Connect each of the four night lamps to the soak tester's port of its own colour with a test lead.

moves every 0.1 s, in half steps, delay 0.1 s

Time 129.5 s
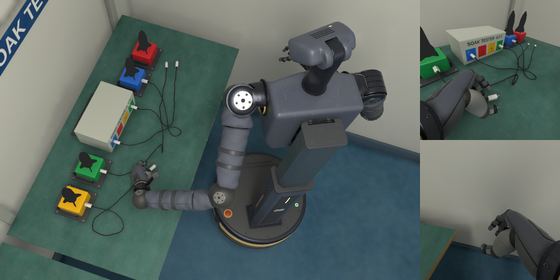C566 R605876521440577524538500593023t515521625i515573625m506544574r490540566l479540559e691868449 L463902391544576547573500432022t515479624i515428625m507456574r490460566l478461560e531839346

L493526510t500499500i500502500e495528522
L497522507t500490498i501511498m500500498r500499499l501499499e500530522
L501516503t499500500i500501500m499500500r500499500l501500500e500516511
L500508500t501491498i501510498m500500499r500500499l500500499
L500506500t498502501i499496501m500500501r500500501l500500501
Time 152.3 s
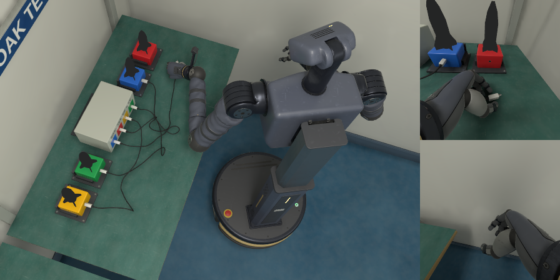C566 R605876521440577524538500593023t515521625i515573625m506544574r490540566l479540559e691868449 L484908524503576564600500494013t515474624i515435625m506457574r490460566l479461560e512872411

Lt500482495i502515495m500500497r500500497l500500498
Lt501478493i503520493r500500497l501500497
Lt500486495i502513495m500500497r500500497l501499497
Lt498503501i499496501m500500503r500500503l500500502
Lt499491498i501507498m500500501r500500501l500500501
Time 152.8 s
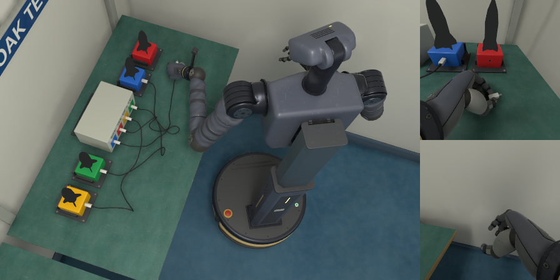C566 R605876521440577524538500593023t515521625i515573625m506544574r490540566l479540559e691868449 L484909524503576564600500494000t517465622i516443623m507457570r490460563l479461557e512873411

Lt501480492i504519492m500500498r500499498l500499499
Lt502475489i505524489r500500497l501500497
L499498502t502475489i503525488m500500497r500500497l501499498
L497478501501498498500m500500497r500500497l500499498
L498454499501494498500t503475489i504524488m500500497l500500498e490496504
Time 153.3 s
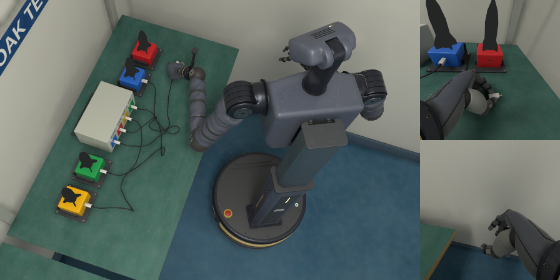C566 R605876521440577524538500593023t515521625i515573625m506544574r490540566l479540559e691868449 L484909524503577564600500495000t516464622i517443623m507457569r490460561l479461556e512873411

L500444500501482494500m500500497r500499497l500500498
L499448502500468489500t503481493i503517493m500500497r500499497l500499498
L499458502501458487500t503480492i503518492m500500497l500499498
L497470503504450486500t503477490i503521490m500499498r499499498l500499498
L496482505505446489500t504475488i503525487r499499499e551508565
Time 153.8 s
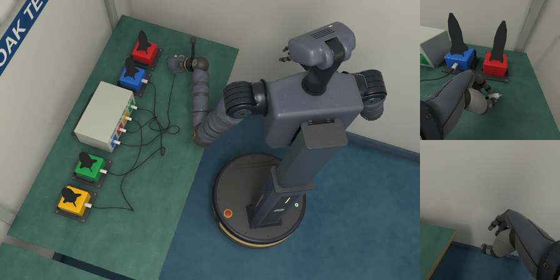C566 R605876521440577524538500593023t515521625i515573625m506544574r490540566l479540559e691868449 L483896524495576565598493517000t516464623i519443624m507456564r490459557l478459552e517874418

L497494503504446491500m500499499l500499499e530500563
L497500503505446493500t508474488i503527486r500499499e509492560
L496504505505446493500t507476490i505523489e500486561
L496502505505446493500t506475489i505525488
L496502505505448493500t503481493i503518493r500499500e526486567
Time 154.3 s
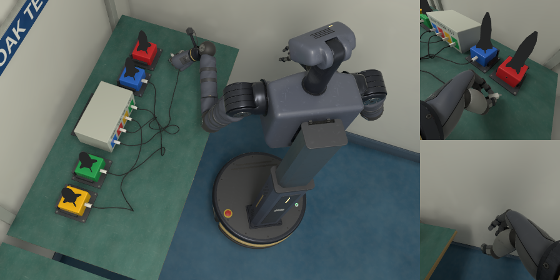C566 R605876521440577524538500593023t515521625i515573625m506544574r490540566l479540559e691868449 L481894525468574559576483563000t517463623i516443624m507455563r490457556l478458551e524874435

L495504507505448493500t501490497i502511497m500499499
L488506508505448493500m500499500e533476571
L475514513504456495500
L462522517501466498500
L460520513500476500500
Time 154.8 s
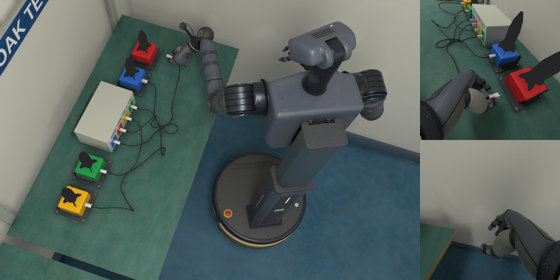C566 R605876521440577524538500593023t515521625i515573625m506544574r490540566l479540559e691868449 L478895526449574544540476588001t518464623i516442625m507454562r490457556l478458551e531868454

L467516512500484500500t501486495i502514494
L481510505t501487496i502513495
L496502500501498498500
Lt501489497i502511496
Lt500489496
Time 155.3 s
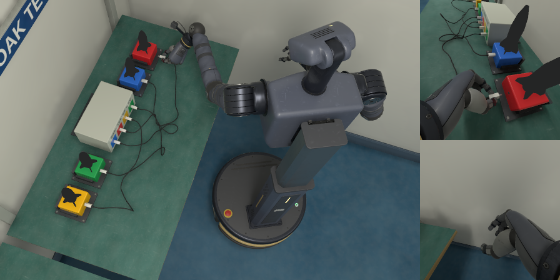C566 R605876521440577524538500593023t515521625i515573625m506544574r490540566l479540559e691868449 L469900528443574534525476594001t518464624i516443624m507454562r490457556l478458551e528863461

L500500500
hold
hold
hold
L490498504
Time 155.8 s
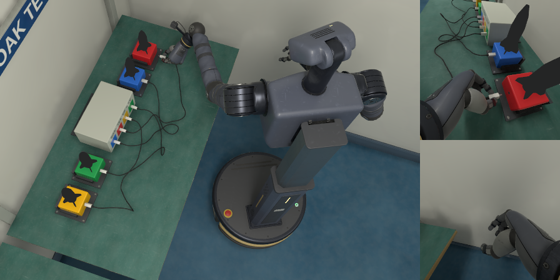C566 R605876521440577524538500593023t515521625i515573625m506544574r490540566l479540559e691868449 L470900528443575535525475594001t517464623i517443625m507454562r490457556l478458551e528863461

L478498506
L478498506
L485500504
L488500503504500500500
L488500502510500498500
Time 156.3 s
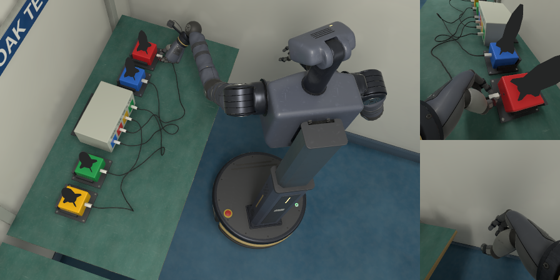C566 R605876521440577524538500593023t515521625i515573625m506544574r490540566l479540559e691868449 L465899530443575535525475594001t517464623i517443625m507454562r490457556l478458551e526861463

L489500500518500494500
L491500501525500491500
L492502499530500491500
L490502498529500493500t502486495i502515494
L491500501518500494500t503483494i503518492m500501500
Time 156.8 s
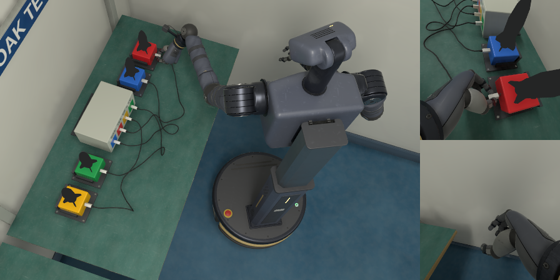C566 R605876521440577524538500593023t515521625i515573625m506544574r490540566l479540559e691868449 L463899530447570548522457587001t516464623i516442625m507454562r490457556l478458551e526865458

Lt504480492i504521490
Lt504477491i504523489
L494502504t505474488i505525487
L494502504504500502500t505473487i505526486
L490502502516500498500
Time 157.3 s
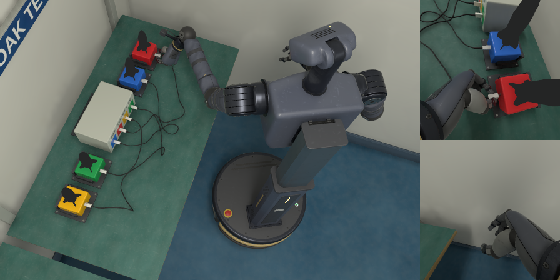C566 R605876521440577524538500593023t515521625i515573625m506544574r490540566l479540559e691868449 L463899530449568553521450584000t516464623i517443624m507455562r490457556l478458551e527866456

L488504502527500492500i505527486
L487504499533500488500
L487504501530500491500e500516470
L489502506506502501500
L489500511480500507500
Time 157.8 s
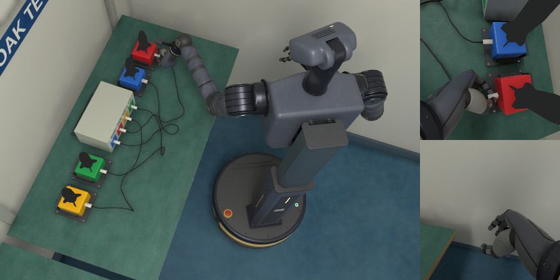C566 R606876520440577524538500593023t515521625i515573625m506544574r490540566l479540559e691868449 L462900530453557567517431570000t516463623i516443624m507455562r490457556l478458551e528870449

L488498512467500510500
L488498512466500514500
L488498512466500514500
L488498512465500511500
L490500513465500511500
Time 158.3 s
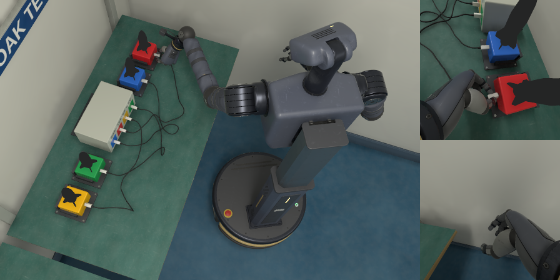C566 R606876520440577524538500593023t515521625i515573625m506544574r490540566l479540559e691868449 L462899531448569551522453586000t516463623i516443624m507455562r490457556l478458551e525865458

L491500511467500512500
L492500508479500508500t505475489
hold
hold
L494500504t503481492i504521490
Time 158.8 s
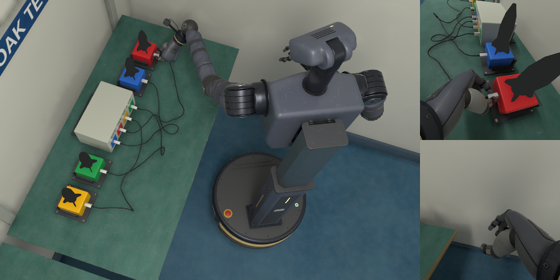C566 R606876521440577524538500593023t515521625i515573625m506544574r490540566l479540559e691868449 L462899531443575534524476594000t517462623i516442624m507455562r490457556l478458551e524859466

L497500501t501493498i501508498
L499500502t500501500i500499500
L503498499t500502500i500498500
L511486494500506500500t500503500i500497500
L522470485498512499500t500504500i500497500
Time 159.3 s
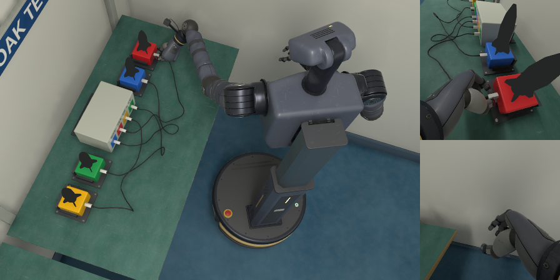C566 R605876521440577524538500593023t515521625i515573625m506544574r490540566l479540559e691868449 L462899531443574534524475594002t516464623i516439625m507455562r490457556l478458551e524859465

L529456482498522499500t500513501i500488500m500501505r500502504l500502504
L531448483499530502500t499513501i499490500m500501504l500501503
L528444486499540502500t499510501m499501509r500502507l501502506e491530444
L527444488499548502500r500500504l500500503e479526441
L531452487497552503500i500499500m500500506r500500504l500500503
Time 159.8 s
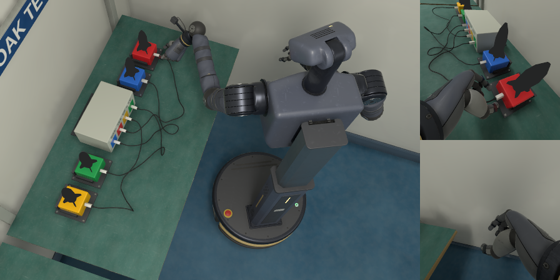C566 R605876521440577524538500593023t515521625i515573625m506544574r490540566l479540559e691868449 L470887528453575547547476585020t516478624i515428625m507457568r490459560l478460555e525867453

L540460489496550505500r500500502l500500502
L540470489496544505500r500500502
L537480490496538505500m500500501r500500502
L527488492496528505500l501500501
L518494494497520503500r500501501
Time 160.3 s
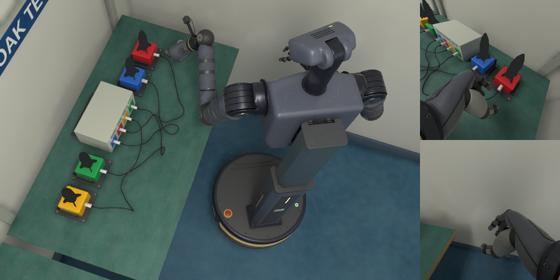C566 R605876521440577524538500593023t515521625i515573625m506544574r490540566l479540559e691868449 L481877525474575560580481557022t515479624i515427625m507457574r490459565l478460558e522872439

L509498499l501501501
L502498501
hold
hold
hold
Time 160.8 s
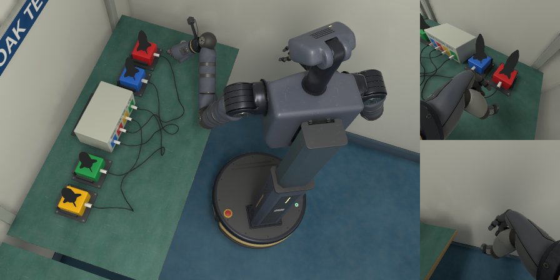C566 R605876521440577524538500593023t515521625i515573625m506544574r490540566l479540559e691868449 L483876524479576561585483550022t515479624i515427625m507457574r490460566l479461559e521873436

hold
hold
L498500499
hold
hold
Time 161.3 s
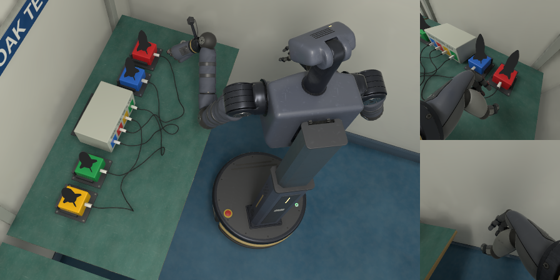C566 R605876521440577524538500593023t515521625i515573625m506544574r490540566l479540559e691868449 L483876524479576561585483550022t515479624i515427625m507457574r490460566l479461559e521873436

hold
hold
hold
hold
hold
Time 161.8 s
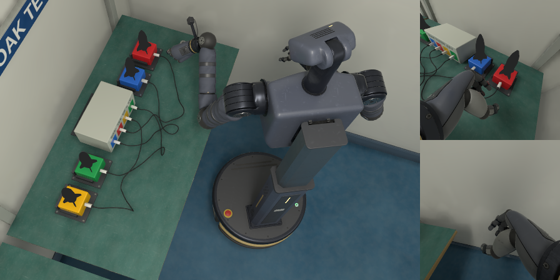C566 R605876521440577524538500593023t515521625i515573625m506544574r490540566l479540559e691868449 L483876524479576561585483550022t515479624i515427625m507457574r490460566l479461559e521873436

done
